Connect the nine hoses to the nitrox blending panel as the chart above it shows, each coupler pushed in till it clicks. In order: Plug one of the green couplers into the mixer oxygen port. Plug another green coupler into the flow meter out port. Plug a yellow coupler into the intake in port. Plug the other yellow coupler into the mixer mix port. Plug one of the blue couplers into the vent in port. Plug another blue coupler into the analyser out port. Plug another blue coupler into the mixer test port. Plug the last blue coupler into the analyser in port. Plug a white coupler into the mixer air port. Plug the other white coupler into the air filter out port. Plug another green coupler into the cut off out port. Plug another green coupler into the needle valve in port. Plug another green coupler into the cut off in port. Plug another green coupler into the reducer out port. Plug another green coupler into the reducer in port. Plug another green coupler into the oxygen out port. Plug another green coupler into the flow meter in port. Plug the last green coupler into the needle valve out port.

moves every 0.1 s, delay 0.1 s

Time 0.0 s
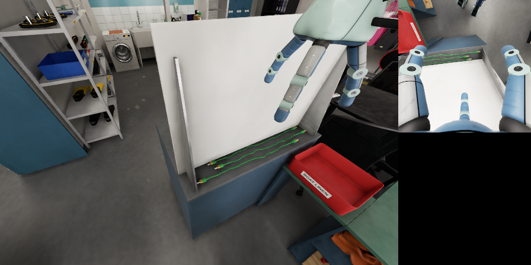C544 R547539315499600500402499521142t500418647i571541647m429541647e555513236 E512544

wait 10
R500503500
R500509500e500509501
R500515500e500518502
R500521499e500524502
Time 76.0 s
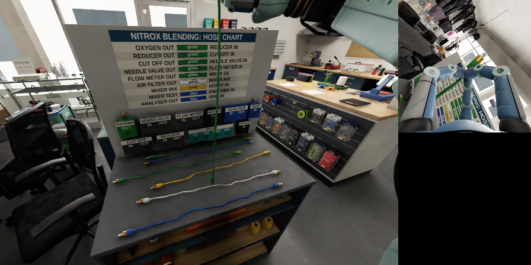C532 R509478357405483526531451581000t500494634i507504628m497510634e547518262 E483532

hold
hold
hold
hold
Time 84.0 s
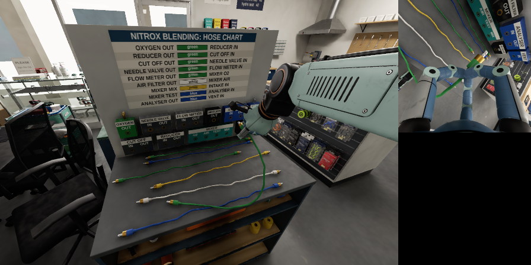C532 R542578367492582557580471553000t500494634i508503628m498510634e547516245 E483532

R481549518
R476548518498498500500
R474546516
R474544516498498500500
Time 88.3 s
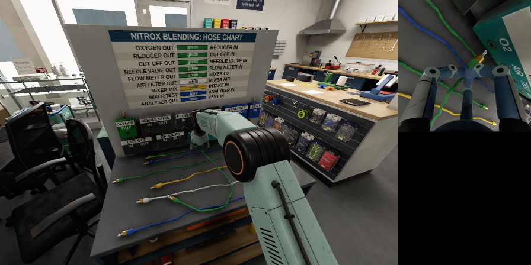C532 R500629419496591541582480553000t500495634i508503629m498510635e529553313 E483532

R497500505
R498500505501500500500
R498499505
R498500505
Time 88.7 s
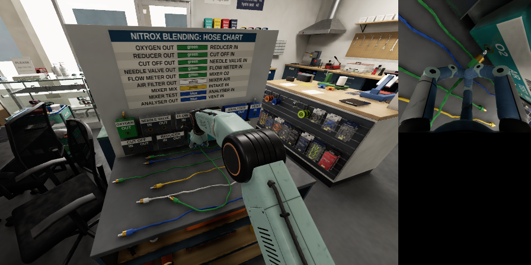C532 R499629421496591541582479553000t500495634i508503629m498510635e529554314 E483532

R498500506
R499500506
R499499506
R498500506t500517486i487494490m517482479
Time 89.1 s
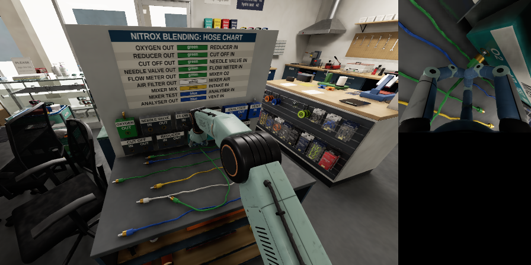C532 R499629423496591541582479553000t500495634i508503629m498510635e528558316 E483532

R498501507t500519484i485492488m519480476
R498501507t500520482i483491485m521479473
R498500508t500521482m522479472
R497501509
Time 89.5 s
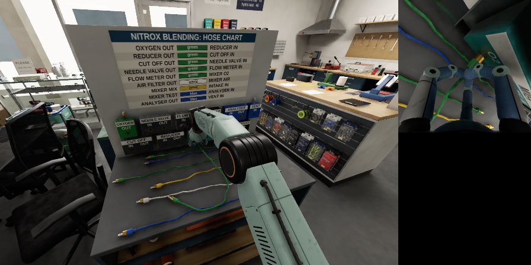C532 R498629425496591541582479553000t500495634i507503629m498510635e527560318 E483532

R497500510
R497501510
Ri483491485
hold
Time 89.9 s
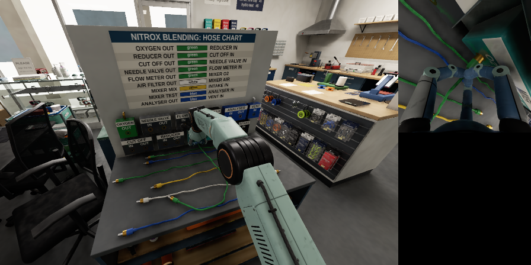C532 R498629427496591541582479553000t500494634i507503629m497510635e527563320 E483532

hold
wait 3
R499500505500500500500t500518484i485492487m520483475
R500500501t500503494i496499496m507492488
R500500499t500487499i510507503m489502496
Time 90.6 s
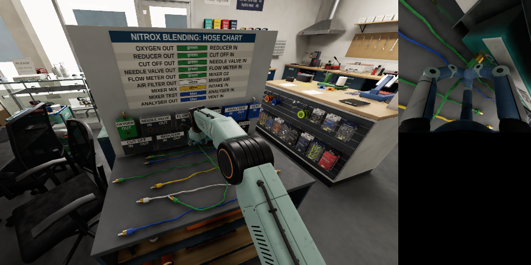C532 R498629426497591541582479553000t500494634i507503629m498510635e527561319 E483532

R501500498t500481499i515510504m482506498
R501500496t500480500i515510505m481507500
R501500495t500490499i513508504m487502501
R501499495t500498500i509505503m494499501
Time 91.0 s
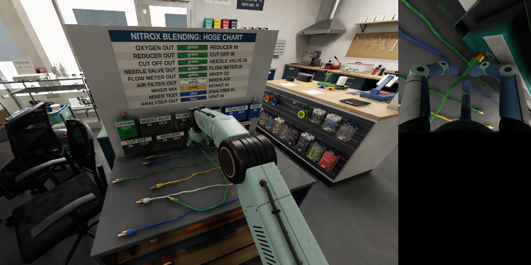C532 R498628425496591541582479553033t500474633i519511631m481515632e528559317 E483532

R502497494i507504502
R503493492i502501501
R503489490i497499500
R503483488i496498499m501500500
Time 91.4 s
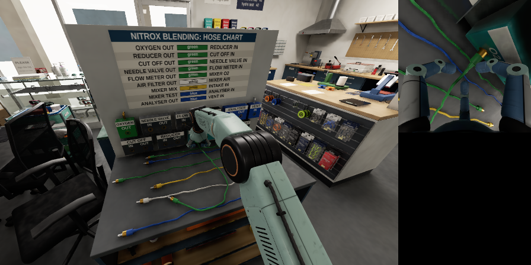C532 R499626422496591541582479553039t500474633i526515633m477513633e529554314 E483532

R504480487
R503479486
R503479485i499499500
R503476479500499500500
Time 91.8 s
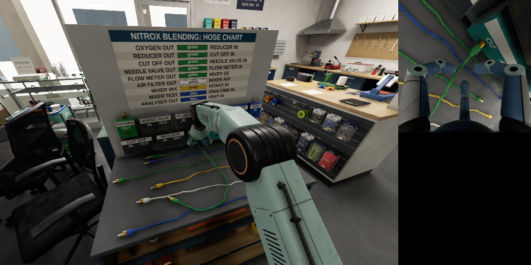C532 R500619417496591541582479553036t500474633i523514632m478513633e530548309 E483532

R504473470500496500500
R504473460501492500500
R503475455501488500500
R501479452501485500500
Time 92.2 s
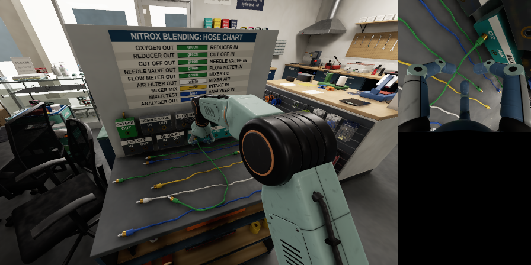C532 R502607402493590543578478559036t500474633i522513633m478513633e535532292 E483532

R500483452501483500500
R499487453501482501500
R497490455501481501500
R495491455501481501500
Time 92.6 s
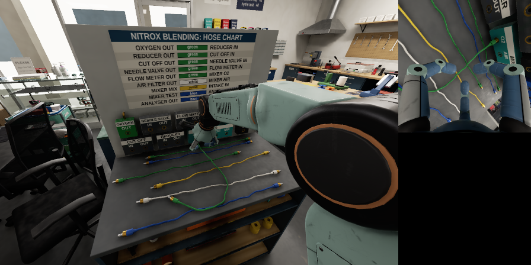C532 R502600381481589542561476576036t500474633i522513633m478513633e542522273 E483532

R494492456501481501500
R493494457500482501500
R492495456500482502500
R490496456501481502500
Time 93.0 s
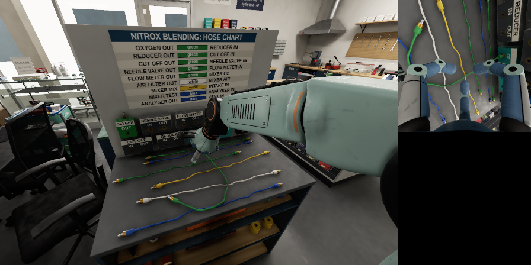C532 R499597364471587539541475588036t500474633i522513633m478513633e546518261 E483532

R489496454501481502500
R487497452500482502500
R486498451500483502500
R487498457500486501500
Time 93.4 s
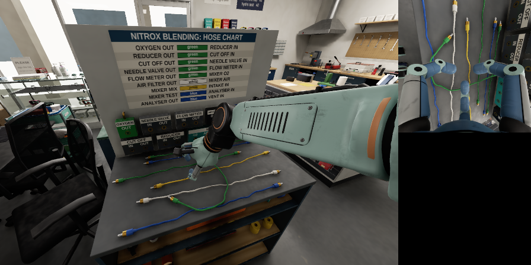C532 R494595341458586530515473595035t500474633i522513633m478513633e554516244 E483532

R489499465500490501500
R491500475499493501500
R493500483499496501500
R496500491
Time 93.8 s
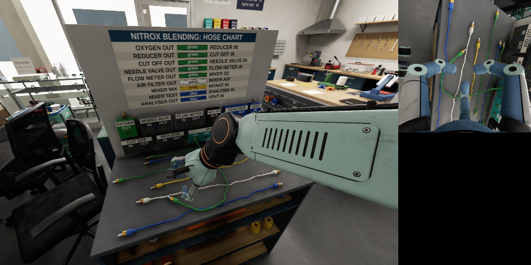C532 R489595327453585525502473596035t500474633i522513633m478513633e558516239 E483532

R499500497
hold
hold
B501500500
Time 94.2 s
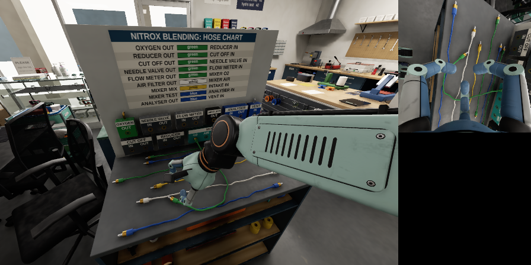C532 R489595326453585524502473596035t500474633i522513633m478513633e559516238 E483532

B509498498
B521494496
B529491494
B527492495
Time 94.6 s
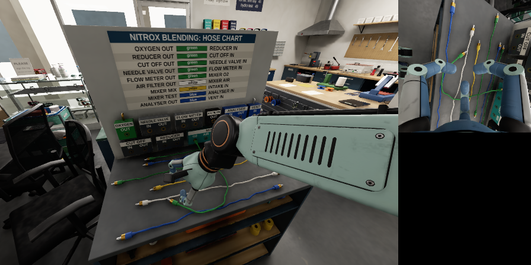C532 R489595326453585525502473596035t500474633i522513633m478513633e559516241 E483532

R500500500500499500500 B514496497
hold
hold
hold
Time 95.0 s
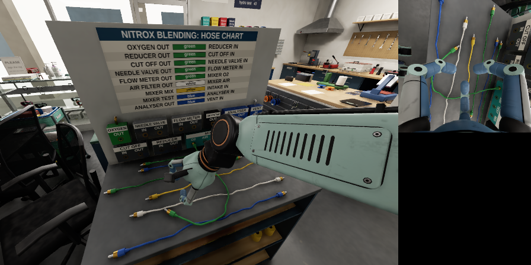C532 R489595326453585524501473596035t500474633i522513633m478513633e559516238 E483532

hold
hold
hold
R500508500
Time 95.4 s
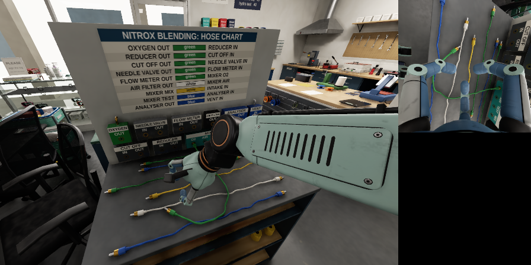C532 R489595326453585524501473596035t500474633i522513633m478513633e559516238 E483532

R499518500
R498527500
R498534499500499500500
R497539500
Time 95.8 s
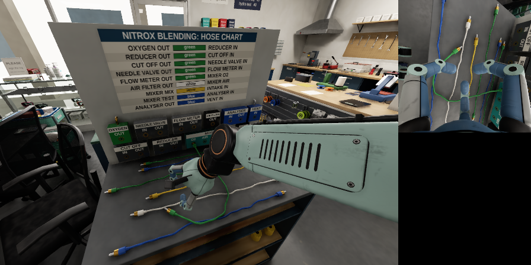C532 R488604326453585524501473596035t500474633i522513633m478513633e556516243 E483532

R495542501
R493543501
R492542502500499501500
R491535503
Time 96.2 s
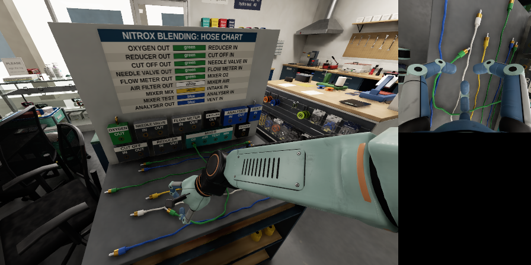C532 R486622326453585523500474596035t500474633i522513633m478513633e550517254 E483532

R491528504
R492520503
R494513502
R497506501
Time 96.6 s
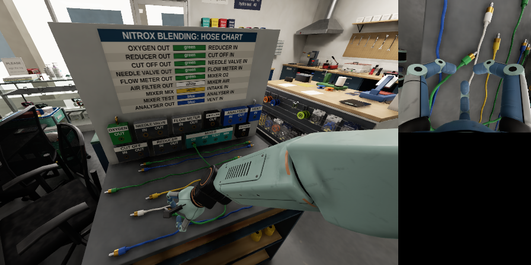C532 R483633327452585523499474596035t500474633i522513633m478513633e546518261 E483532

hold
hold
R495506502
R490512504
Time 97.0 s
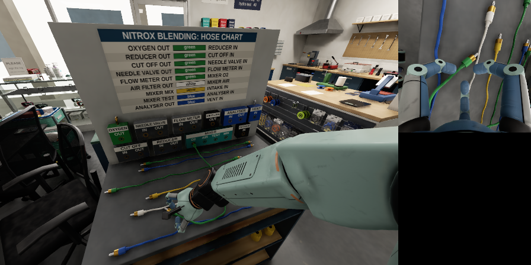C532 R482635328452585523499473596035t500474633i522513633m478513633e544519264 E483532

R490515504
R494515503
R497513502
R499510501
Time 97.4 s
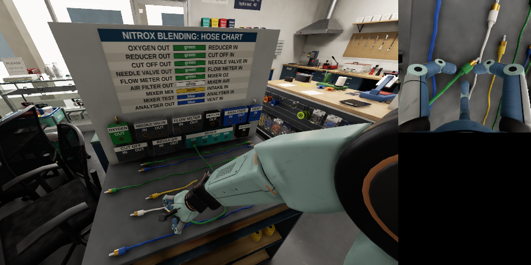C532 R479640329452585523499474596035t500474633i522513633m478513633e541521269 E483532

R500505500
R500503500501500500500
Rm499499500
Rt500498501
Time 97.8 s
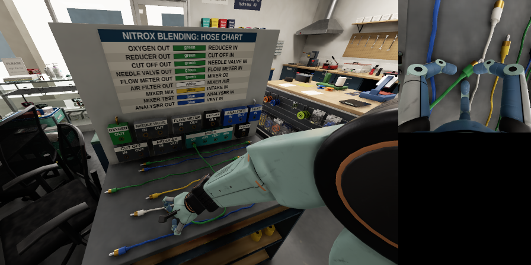C532 R478642329452585523500474597035t500476632i522513633m478514632e540521271 E483532

Rt500504501i496498500m503496500
hold
Rt500504501i496497500m503497501
Rt500504500i500499500m504498500
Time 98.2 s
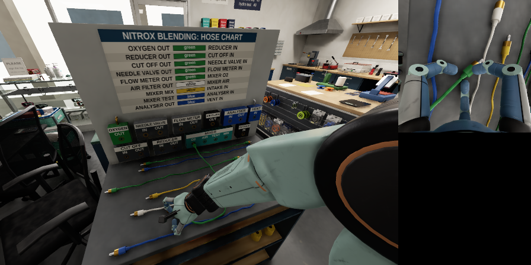C532 R478642329452585522500474597029t500478632i520512633m481511632e540521271 E483532

Rm504498500
Rt500503500m504498500
Rt500503500i500500501m504498500
Rt500504500m504497500
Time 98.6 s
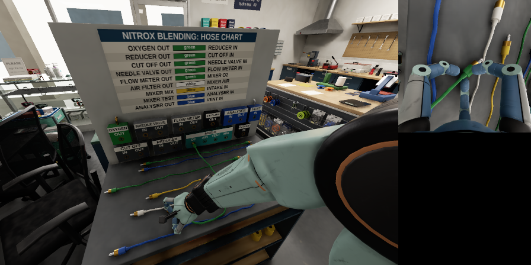C532 R478643329452585523500474596023t500482632i520511632m485509633e540521271 E483532

Rm504497500
Rt500504501m499500500
R500501500
Rt500504500
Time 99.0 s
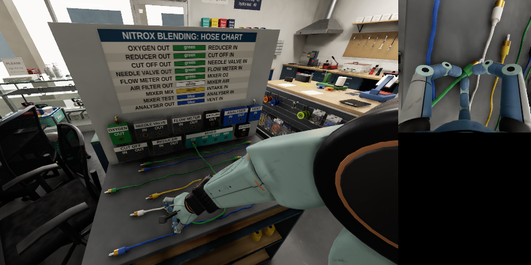C532 R478643329452585523500473596018t500487633i520511632m487507633e540521271 E483532

Rt500505500
hold
Rt500502498i495497498m505497497
Rt500501497i494496497m506497497
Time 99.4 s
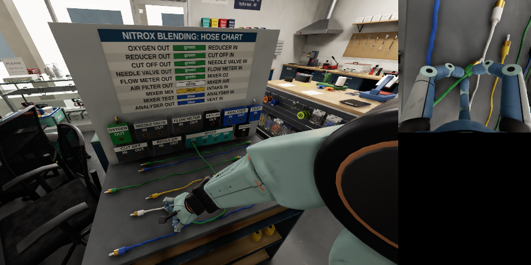C532 R478643329452585524500473596017t500490633i521512633m486508633e540521271 E483532

Rt500503497m507496497
Rt500503498i495497498
hold
hold
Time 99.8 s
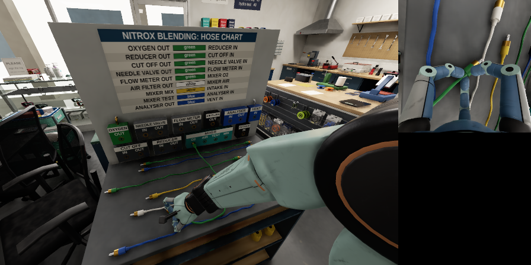C532 R478643329452585524499473596013t500490632i517510631m489507632e540521271 E483532

R504491498
R509480496
R514468495500502500500t500504498i498499500
R517461498500505500500i498499499m505496496
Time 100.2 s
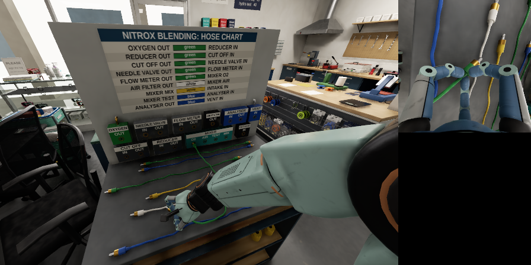C532 R482635328452584524501473596010t500490632i515508630m489507632e545519263 E483532

R519461512500509499500t500505497i497498499m506496496
R520465528499513498500t500506496i496498498m507495495
R517472540498516498500i496498498m508495494
R515478545499518498500t500507496i496498498m509494494
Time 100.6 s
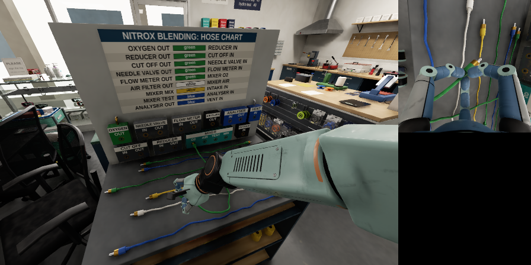C532 R489620338458585531517474595008t500491632i512507629m489507632e549517256 E483532

R514480546499519498500t500507495i496497498m510493493
R513482543499519498500t500508495i496497499
R512482543499520499500t500508494i496498499m511492492
R512482543500520499500t500509494i497498499m512491491
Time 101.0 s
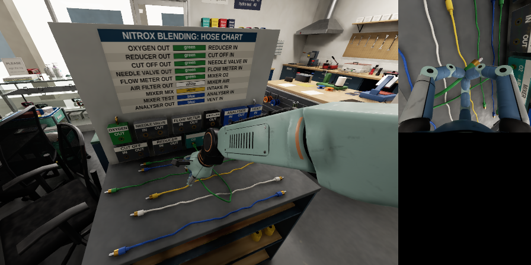C532 R495612355468587538539475589005t500492633i509505627m490508633e547518260 E483532

R513482542500519499500t500510493i496498498m513490490
R513482543499519499500
R512481545499519499500t500511492i495497497m514489488
R512482548499519499500
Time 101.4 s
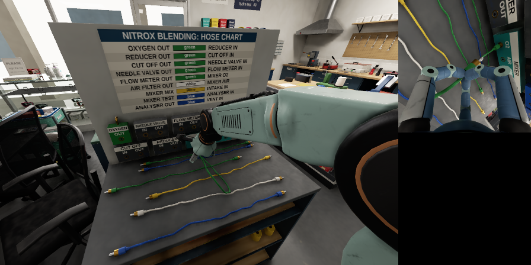C532 R500604374481588544562477575003t500493633i507504627m491508633e543520269 E483532

R507487550499517499500t500512491i494496496m516488487
R501493550500514499500
R495500545501510500500t500513490i493496495m517487485
R492505536501505500500
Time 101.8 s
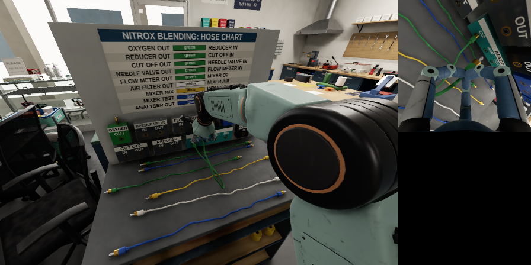C532 R503600396492589545578477559002t500493633i507504627m491509633e538528285 E483532

R492505525t500514489i492495494m518486484
R494504517
R497502509t500515488i491494493m519485482
Rt500515489i492494494m518486484
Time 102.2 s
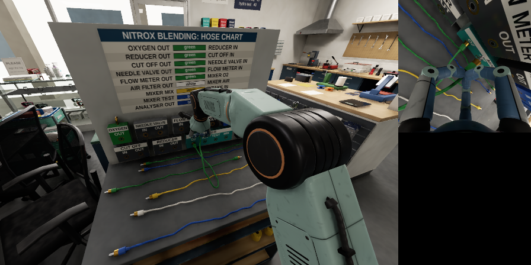C532 R500602406493589546579477557002t500493633i506505627m492509633e534535296 E483532

hold
Rm518486483
hold
R498500502501499500500
R497499503502498500500
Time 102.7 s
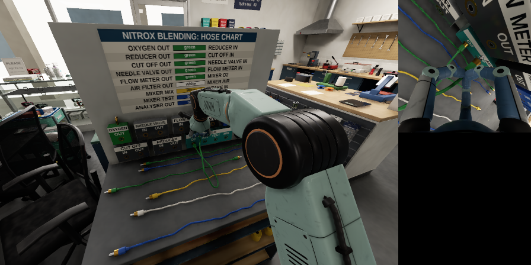C532 R500602407493588546579477557002t500493634i506505628m492509634e533536297 E483532

R497499504503497501500
R498499505503496501500
R498499505503496501500
R497500505503497501500
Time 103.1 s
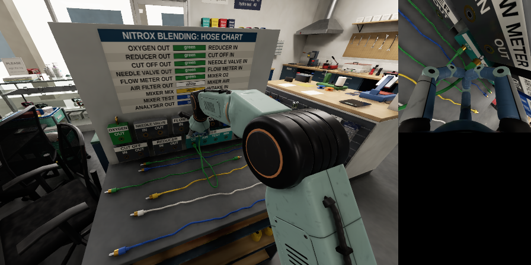C532 R498601409490586549576475559002t500493634i506505628m492509634e534536297 E483532

R498500505503497500500
R498500505502497500500
R498500505
R498500505
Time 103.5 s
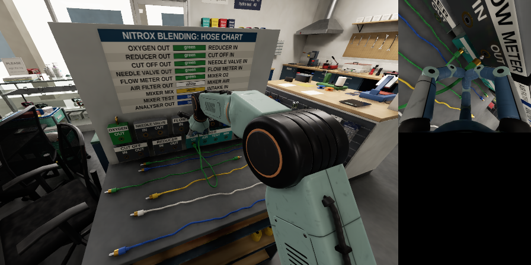C532 R497601411487585552574473562002t500493634i506505628m492509634e533536297 E483532

R498500505501500500500
R498500505
R498500506
R498500507t500516488i491493493m519485482
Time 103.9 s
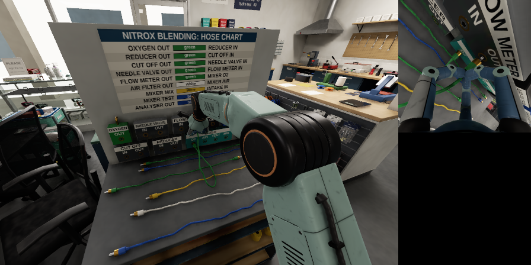C532 R497601413487584552574473562002t500493634i506505628m492509634e533537299 E483532

R498501507t500517486i489492491m521484479
R498501507t500519484i487491488m523483476
R498500508t500520482i486491487m524482474
R498501509
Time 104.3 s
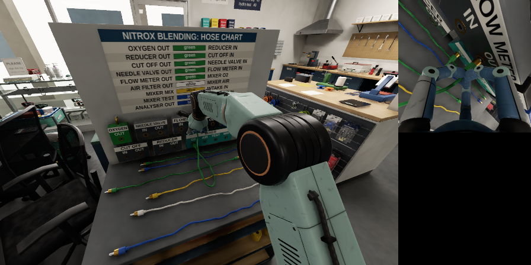C532 R496601415487584552574473562001t500493634i505505627m492509634e532539301 E483532

R497501510t500520483
R497501510
R497501508
R497501508
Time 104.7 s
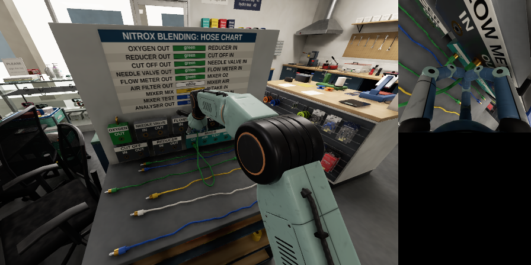C532 R496601417488585552574473562001t500493634i505505627m491509634e532541303 E483532

hold
hold
R499501504500500500500t500518485i489491490m522484477
R500500500t500505492i499497497m511490488
R500500498t500488498i512504504m494500497
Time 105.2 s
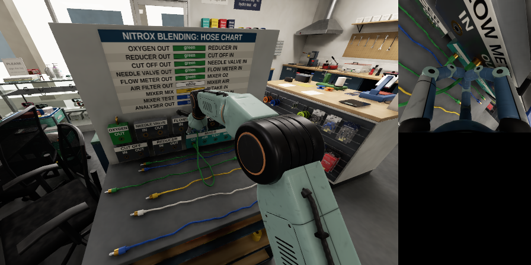C532 R496601416488584552574473562002t500493633i505505627m492509634e532540302 E483532

R500500497t500483500i517508505m486505499
R500500496t500481502i517509506m484506500
R501500496t500490501i513507504m489505501
R502499495t500497500i505503502m496501501
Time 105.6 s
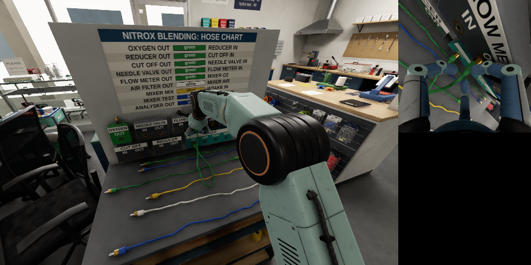C532 R496601414488584552574473562036t500473633i522513632m478513632e533539300 E483532

R503496493i500501500
R503492492i499499500m501500500
R503489490i499499500
R503484488
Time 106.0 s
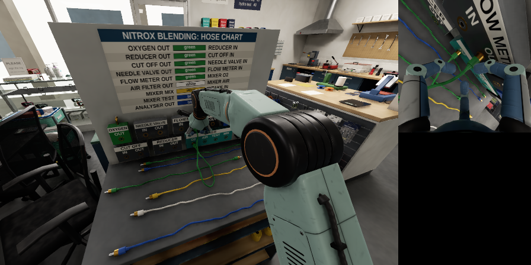C532 R497599412488584552574473562037t500474633i523513633m477513633e533537298 E483532

R504479486
R504478486
R503479486
R500479479499496500500
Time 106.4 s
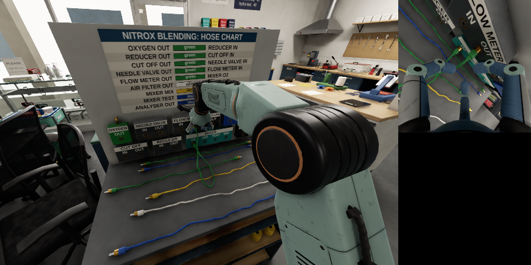C532 R499589405487584552574473562036t500474633i523513633m478513633e536531290 E483532

R496482470499491500500
R488499466500482500500
R481519467500474500500
R478528470499470500500
